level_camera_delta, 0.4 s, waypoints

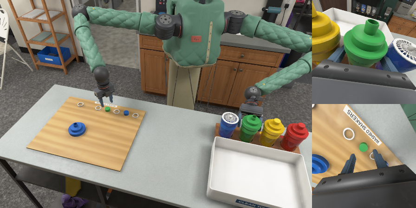R -292 909 1004, 0 100 0, 76 0 65, 52. L 500 869 779, -27 33 -90, -96 0 29, 92. Base. Camera 987, 1 67 74, 100 -1 0

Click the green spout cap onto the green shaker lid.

R494507502 L500501499500500500500 B500500500
